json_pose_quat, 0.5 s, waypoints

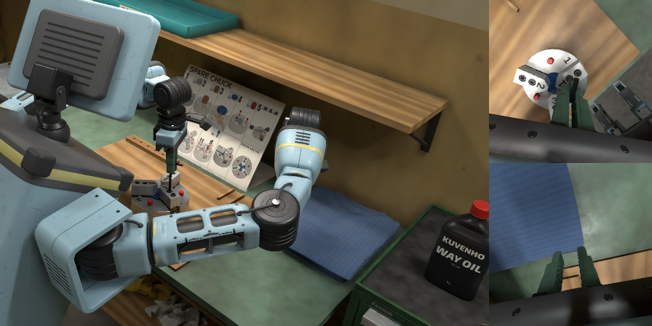R 601 -321 162, 0 -1 -100, -100 0 0, 22. L 427 -55 185, 2 -3 -100, -88 -48 0, 6. Base. Camera -377 -901 893, 69 52 -50, 65 -75 11
{"right": {"position": [0.601, -0.321, 0.162], "rotation": [0.003, 0.709, -0.705, 0.001], "gripper": 0.022}, "left": {"position": [0.427, -0.055, 0.185], "rotation": [0.008, 0.861, -0.508, 0.015], "gripper": 0.006}, "base": [0.000, 0.000, 0.000]}

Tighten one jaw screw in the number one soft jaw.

{"right": {"position": [0.600, -0.321, 0.162]}, "left": {"position": [0.423, -0.054, 0.184], "rotation": [0.014, 0.440, -0.898, 0.009], "gripper": 0.000}}
